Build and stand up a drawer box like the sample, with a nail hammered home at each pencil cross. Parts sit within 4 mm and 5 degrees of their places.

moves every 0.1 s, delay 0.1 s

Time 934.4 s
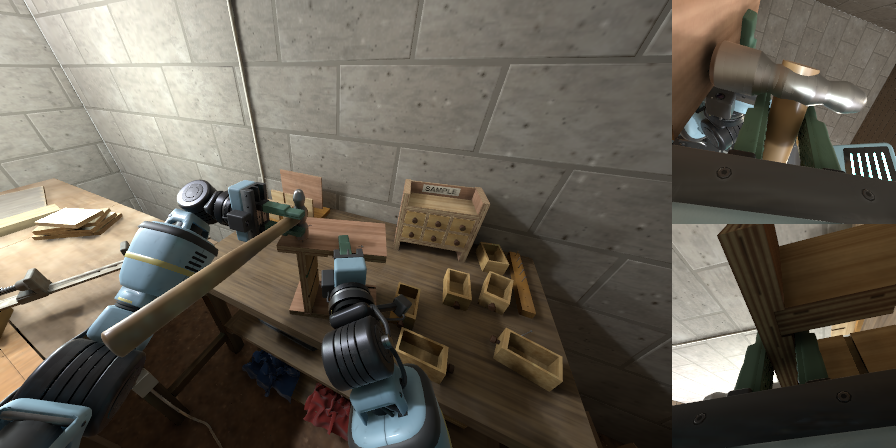C534 R500573344494500600501600500018e545625251 L482552336595504468508401509025e413582287 E496535

hold
hold
L500499502
L500491501
L497461499499500497500
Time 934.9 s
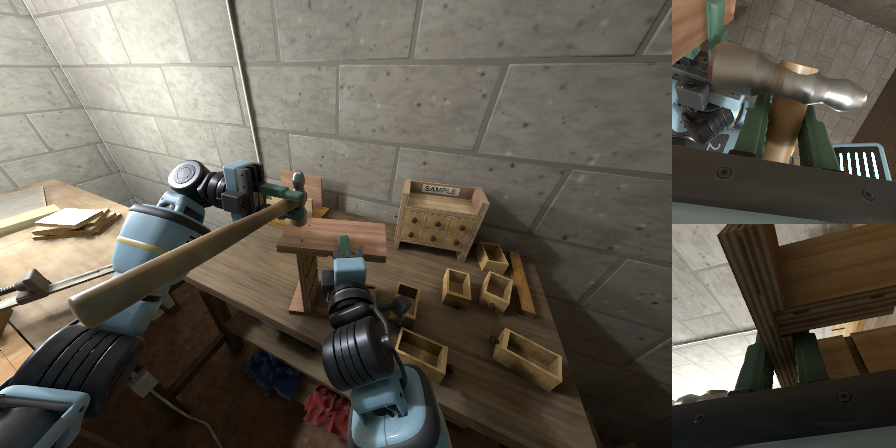C534 R500573344494500600501600500018e545625251 L482549336595505469508401509025e413581288 E496535

L496452496499500496500e498480508
L497522498499500498500e495516491
L499599502e497552473
L499549504e499527487
L499431501e501464518
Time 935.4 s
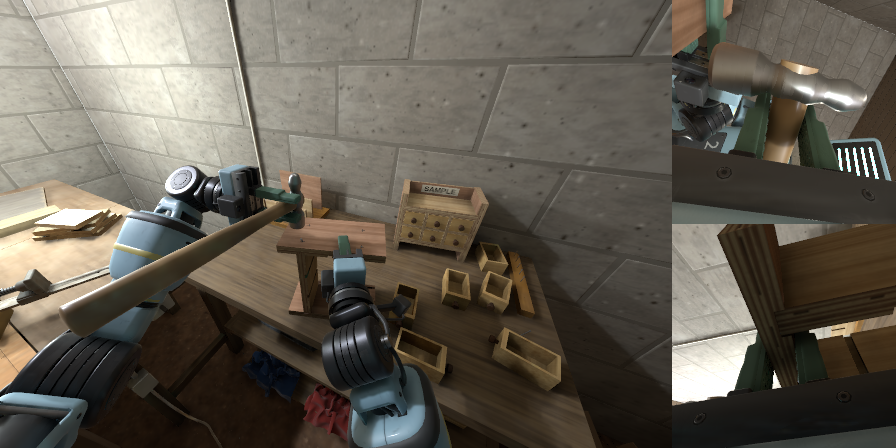C534 R500573344494500600501600500018e545626251 L480558334595498469502401510027e412589284 E496535

L501432500e500462519
L501536500e499517490
L499591505e499547477
L498502503e500502499
L501416501e501453523
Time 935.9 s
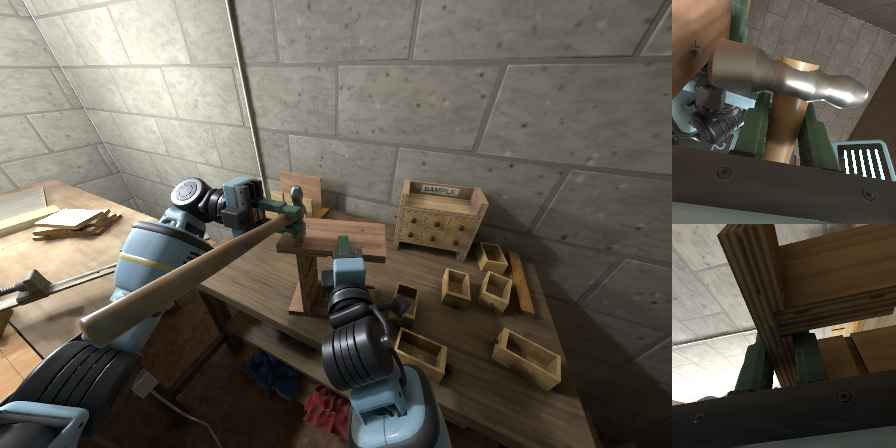C534 R500573344494500600501600500018e545625251 L480557334595499469502401510025e413587285 E496535

L502466500e500481509
L501577503e499539480
L498568505498500498500e499537483
L498454502e501477512
L502422500e501457521
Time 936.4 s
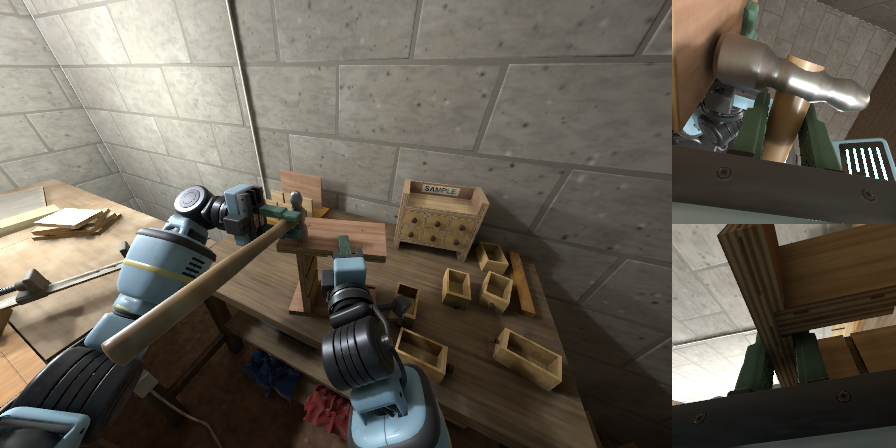C534 R501572344494500600501600500018e545625250 L481555334595499469503401511025e413584286 E496535

L502511499e499504497
L500593504e499547476
L497528504e500516493
L500419501e502457522
L503447500e500471514
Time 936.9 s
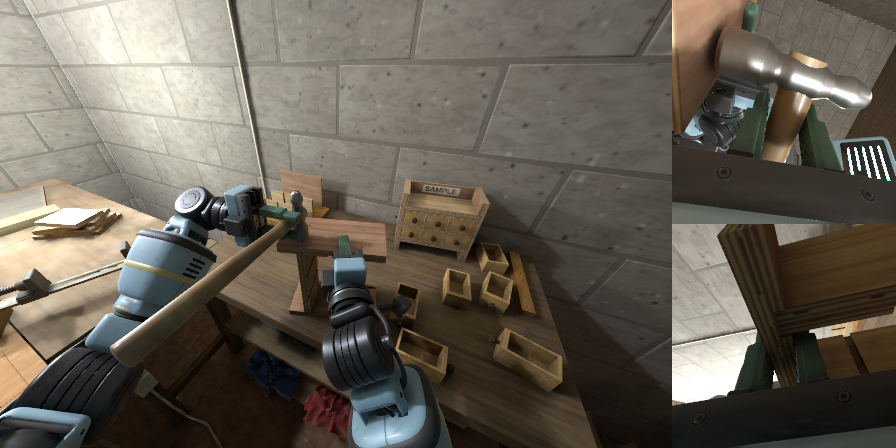C534 R501573344494500600501600500018e545625250 L481549334595499468503401511024e413580288 E496535

L501560501e498529484
L498582505
L498478503
L502417500
L502487500e498492503
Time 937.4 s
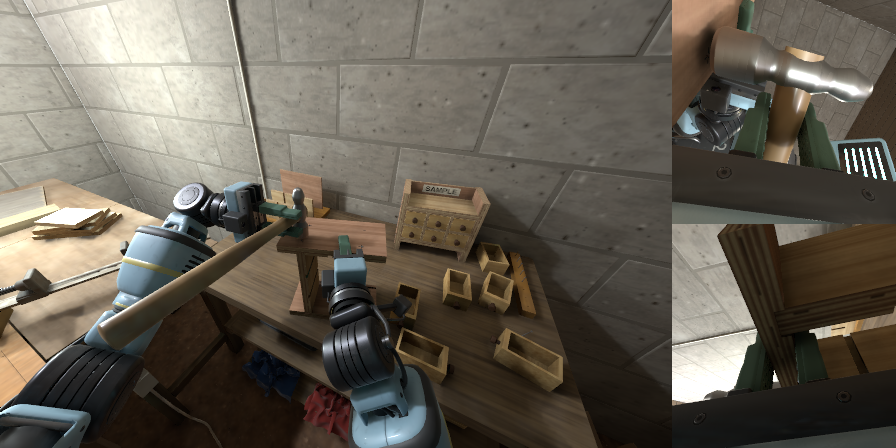C534 R500573344494500600501600500018e545625250 L481544334595500468503401511024e413579288 E496535

L500588503e496543477
L497549504e498526487
L499433502e501465518
L503432500
L502534500
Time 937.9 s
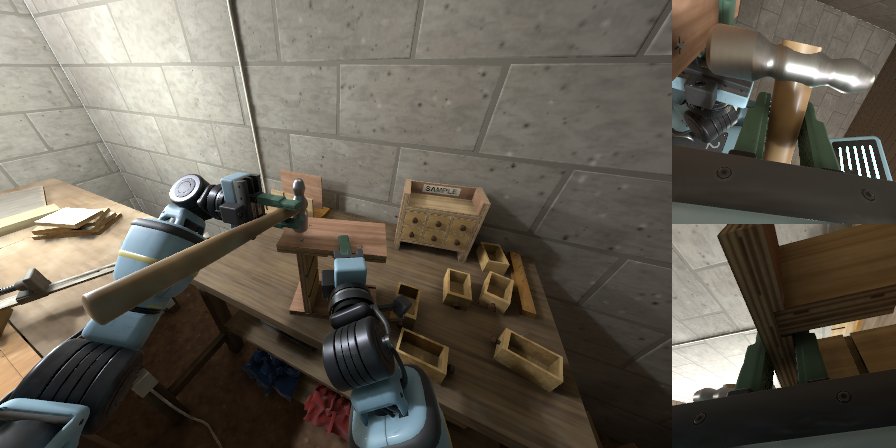C534 R500573344494500600501600500018e545625251 L481539334595500468504401510024e412578289 E496535

L498594505
L497533503e499516491
L501468501e496480509
L502463500
hold
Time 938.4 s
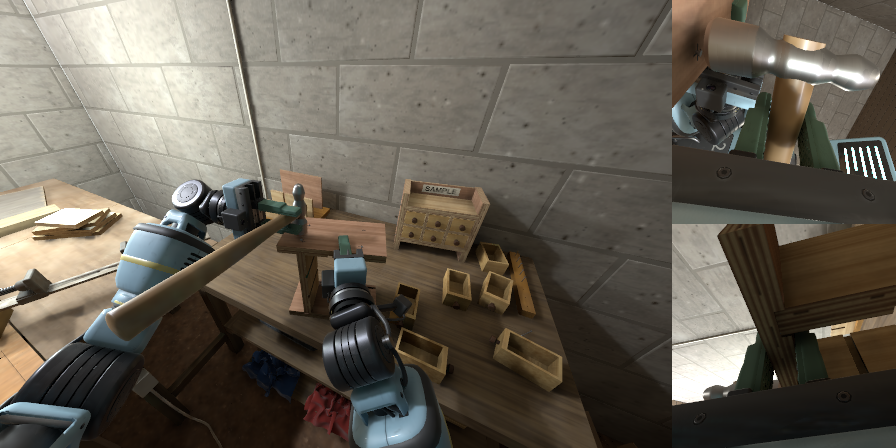C534 R500573344494500600501600500018e545626251 L481549334595501468505401510024e412584286 E496535

hold
hold
L500500500501500500500
L499501493507500501500
L498503487512500502500
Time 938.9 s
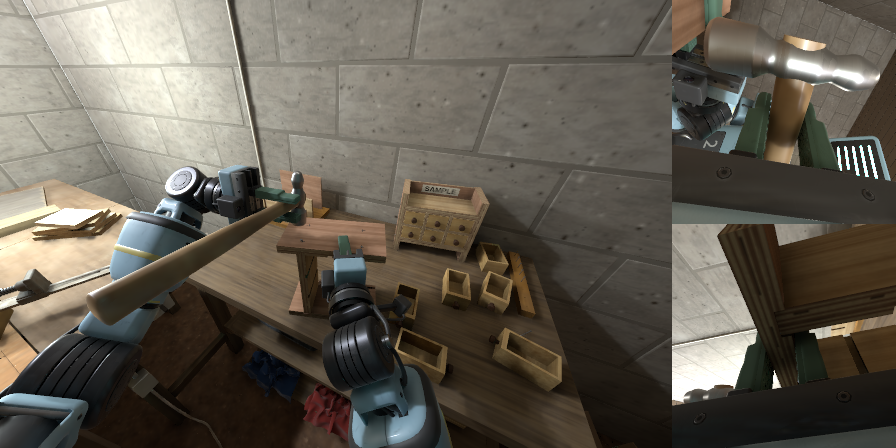C534 R500573344494500600501600500018e545625251 L480549333595501468505400509024e411585285 E496535

L498502491509501502500
L499501498
L500500502500500500500
hold
L500495502
